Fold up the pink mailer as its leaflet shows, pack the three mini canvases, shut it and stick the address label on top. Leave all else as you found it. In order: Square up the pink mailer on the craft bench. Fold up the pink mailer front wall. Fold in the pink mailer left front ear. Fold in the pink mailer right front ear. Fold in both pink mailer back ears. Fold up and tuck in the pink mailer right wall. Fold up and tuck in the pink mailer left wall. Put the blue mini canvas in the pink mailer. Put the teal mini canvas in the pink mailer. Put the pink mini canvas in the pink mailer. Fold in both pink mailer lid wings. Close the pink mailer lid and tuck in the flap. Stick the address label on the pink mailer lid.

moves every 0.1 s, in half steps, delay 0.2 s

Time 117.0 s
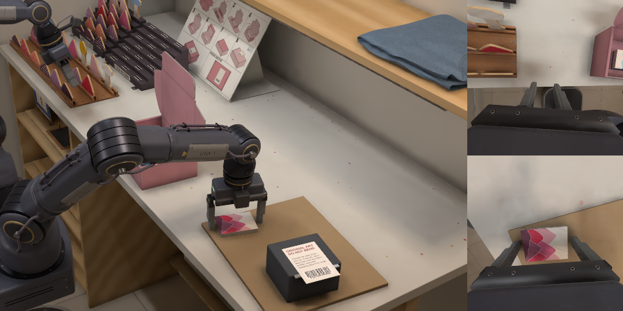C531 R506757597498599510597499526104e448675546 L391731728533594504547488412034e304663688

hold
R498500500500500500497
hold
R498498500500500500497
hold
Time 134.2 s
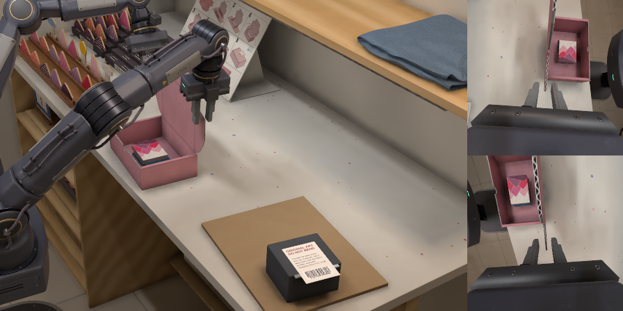C531 R485716646492599514589501545025e437675583 L451721714522586455410500455024e363676720

R498498500500500498496 L498498498500500500496
hold
R498498498500502500496 L498500500500500500496
hold
R498498498500500500497 L498498500500500500497
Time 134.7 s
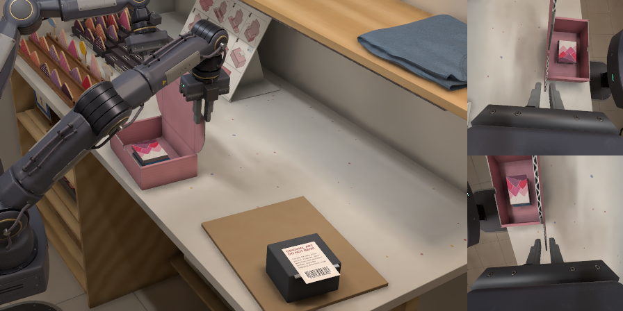C531 R485716646493599514589501545013e437675583 L451721714522586455410500455012e363676720

hold
R498498500500500500497 L498498498500500500497
R498500500
R498500500500500500497 L498500498500500500497
hold
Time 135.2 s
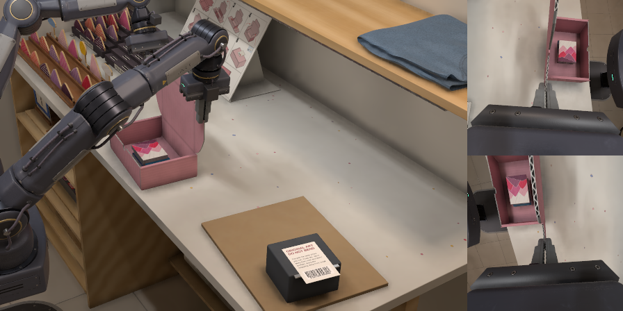C531 R485716646492599514590501544003e437675583 L451721714522586455410500455003e363676720

hold
R498500500500500500506 L498500498500500500506
hold
hold
hold
hold
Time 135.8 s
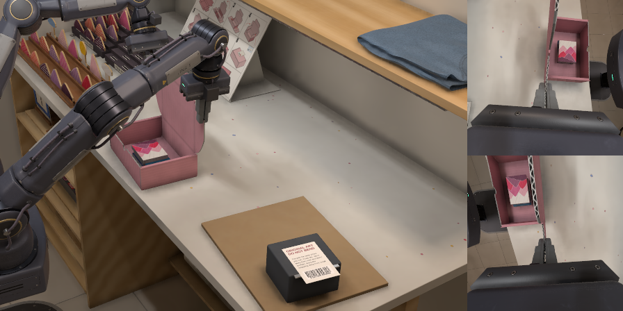C531 R485716646492599514590501545002e437675583 L451721714522586455411499455002e363676720

hold
R490500497500522500500 L493500493500478500500
R483500494500544500500e485482472 L485500488500456500500
R477500493500554500500e479478469 L480500483502446500500
R478500497500554500500e477480477 L482500482502446500500
R478500499500556500500 L484500480502446500500
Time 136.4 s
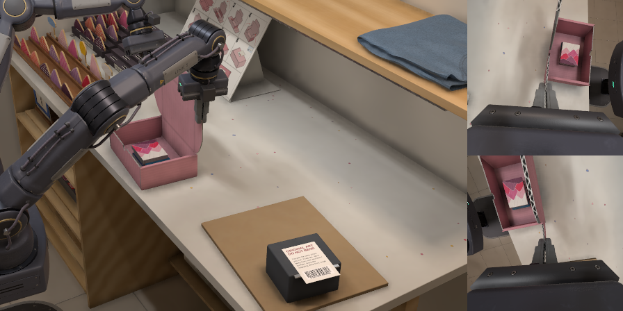C531 R484716646494599514595501531002e435673581 L450721713529586458418499442003e357672718

R478500501500556500500 L486500478500444500500
R477500503500556500500 L490500479500446502500
R477500505500556500500 L491498477500444502500
R479500508500556500500 L493500475502446500500
R479500510500556500500 L495500475502446500500
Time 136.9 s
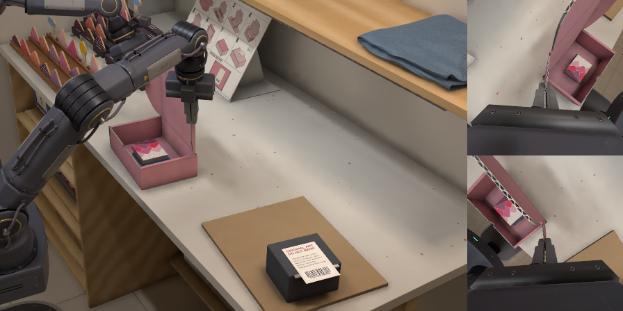C531 R479716645503599515598500482002e428667576 L446721709545586477456499410003e343662709

R481500510502556500500 L497500475500446500500
R480500512502556502500 L499500476500446502500
R482500514500556502500 L501500474500444502500
R484500514500556500500 L505500476500446500500
R486500516500556500500 L507500477500446500500
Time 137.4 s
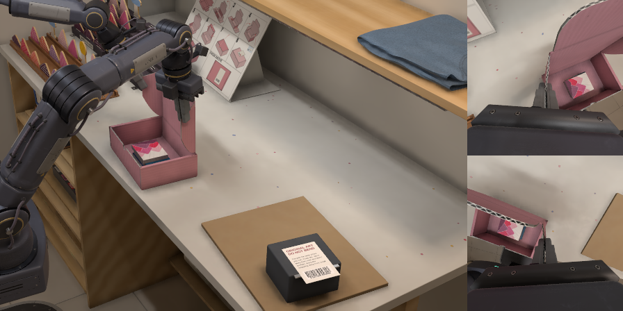C531 R474716647510599512578500437002e423663577 L445721703550586502504500400003e338657700

R484500514502550498500 L505502478502450498500
R476508501512532483500 L492510481508466481500
R463518486520512464500 L476518483518486464500
R454524478521502458500 L466524484521498458500
R460526479521500460500 L469526486521500460500
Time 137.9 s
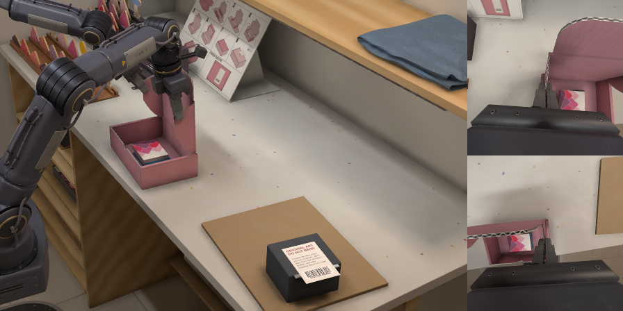C531 R470716651519598509544500410002e417660579 L446722698549583525546500411003e341655695

R466530482521500460500 L475528487521500462500
R470530482519500462500 L477530487520498464500
R474530485518500464500 L481528490518498466500
R475534487519500462500 L483532492518498464500
R475534487518500464500 L485532492518498464500
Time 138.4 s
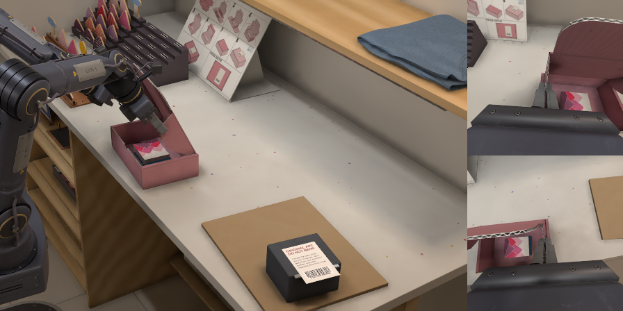C531 R460724646555579527543501410002e398654560 L437730694576552539546500411003e334653692

R481526492515500474500 L491522493513500471500
L497510496
R496500500
hold
R498498502500500500514
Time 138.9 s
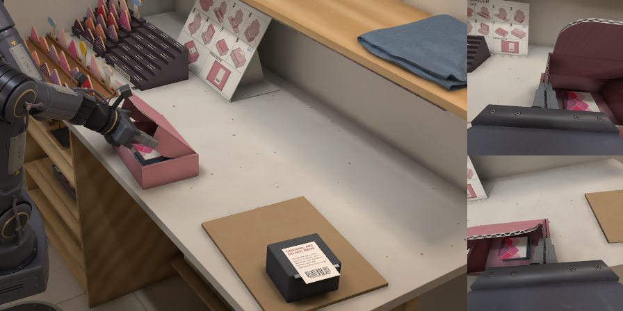C531 R456731644570562535544501410002e396654559 L435736692585529543546499411002e347654691

R498498502
hold
hold
hold
R498498498
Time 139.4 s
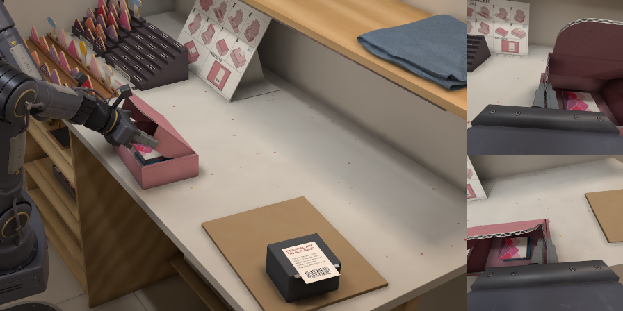C531 R456731644570562535544501410016e396654559 L435736692585530543546499411002e347654691

hold
R483484488
R465464474
R467456460494490501500
R486458452488476503500
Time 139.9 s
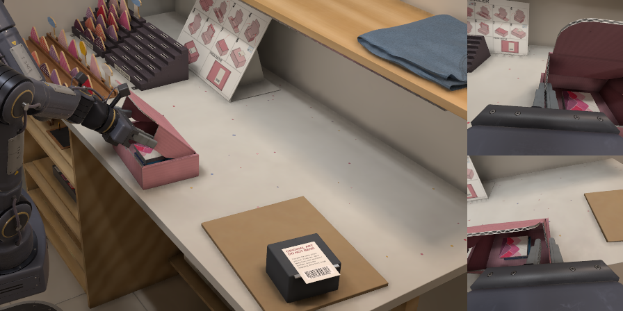C531 R454729642570562535544501410016e395654558 L435735692585530543546499411002e347654691

R503460454481468504500
R506458464479462504500
R505456476477458503500 L498498500
R505450489475454503500
R504446498473454503500
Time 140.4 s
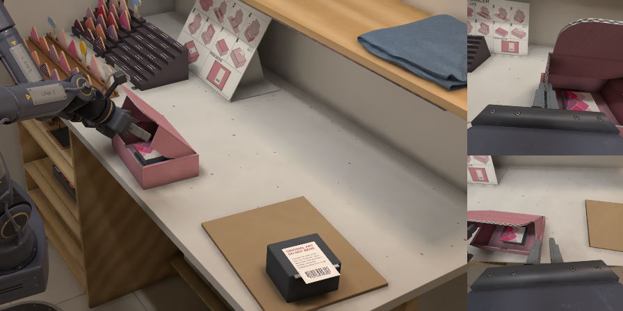C531 R452717631557570543567490426016e380658541 L435735692585530543546499411002e347654691

R505448511473452505500
R501450522473450505504
R502456534473450505500
R499464542475452503521
R498476548475454503500
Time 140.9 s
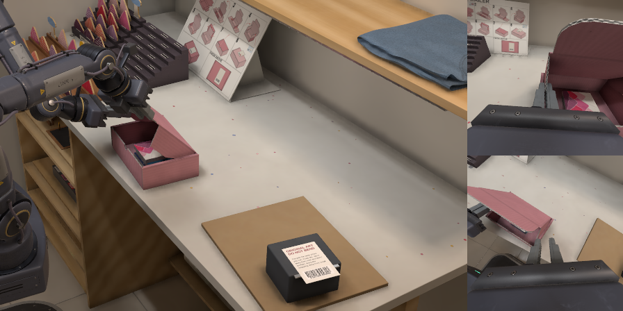C531 R454704635535582545592481464020e386656546 L435735692585530543546499411002e346654691

R498484552473452503519
R495494556473452505500
R495500556475454505519
R495504556475454503500
R495504556475454503524
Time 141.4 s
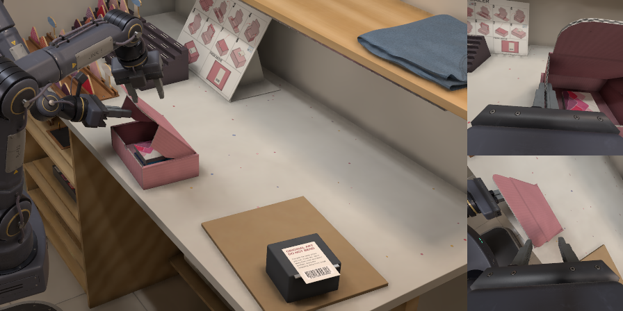C531 R453700649513593535598482510068e399653566 L435735692585530543546499411002e346654691

R492506566477456503500
R493508574481464504500
R492510582488480501500
R492512582496492500500
R482516548
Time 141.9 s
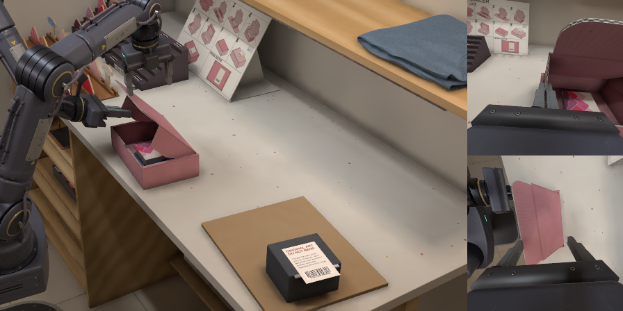C531 R452702664501598521589490543092e409656585 L435735692585530543546499411002e346654691

R477524509e486494498
R473534487
R474544485
R481554488
R493560495
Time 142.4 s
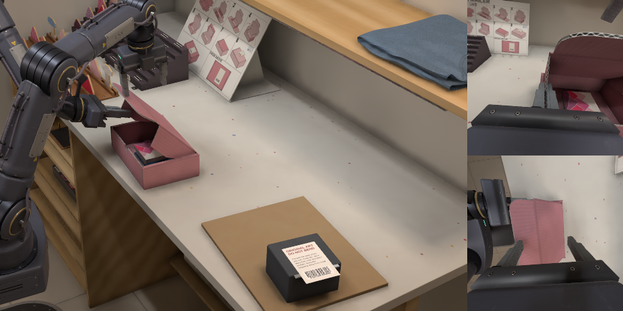C531 R447709671501598520589490545091e408657591 L435736692585529544546499411002e347655691

R508560503
R521558509
R535548514
R534532516
R506502503
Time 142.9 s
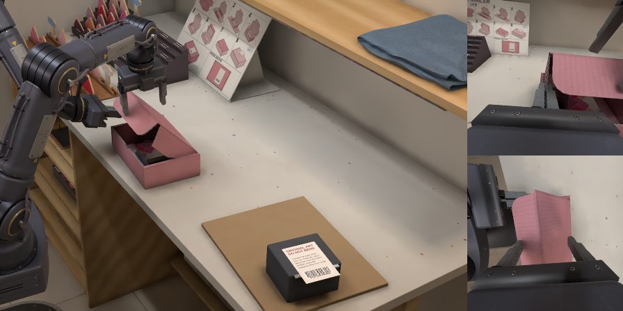C531 R449723673500598520589491545092e411659593 L435736693585530544546500411003e347655691

R473472487
R464448482
R475442487
R489462493
R494484497
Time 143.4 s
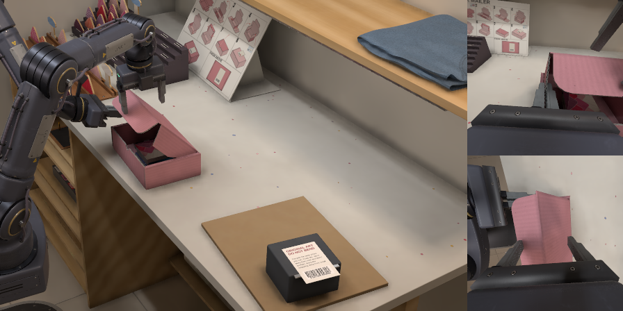C531 R446718671501598520589490545092e409657591 L435735692585529544546500411003e347654691

hold
hold
L498500500500500498513
hold
hold
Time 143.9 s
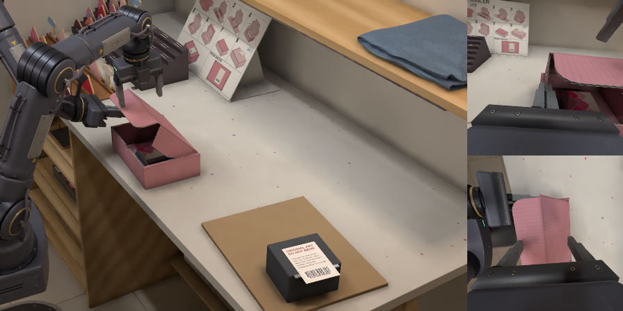C531 R446714671501598520589490545092e408657589 L435735692585529544546500411002e347654691

L498498498
L495496495
L470486482500498500500
L445478475500496504500
L434480494506500521500
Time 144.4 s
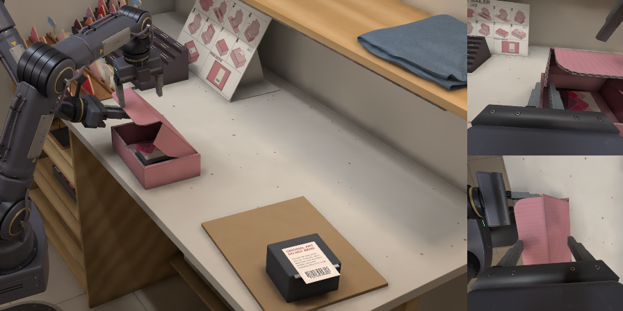C531 R446715671501598520589490545092e408657589 L433735691585529544546499411016e345654691

L441490523509504539500
L449494538512506550500
L455496541512506554500
L461498544513508556500
L469498545513508556515
